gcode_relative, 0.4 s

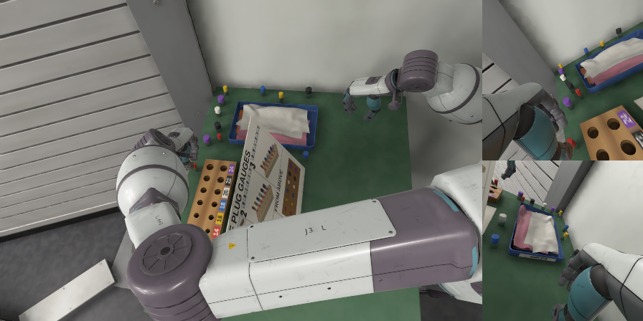R 442 -101 87, 0 -1 -100, 100 9 0, 36, tips 21 29 154, 30 86 154, 6 86 154. L 730 386 82, -1 0 -100, -69 73 1, 30, tips 21 -32 153, 30 -83 155, 6 -83 154. Base. Camera 122 564 945, 47 -27 -84, -68 -72 -14

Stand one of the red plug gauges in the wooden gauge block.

T2 G91 G1 X-1.3 Y2.8 Z-4.0 A0.0 B0.0 C0.0 S29.7
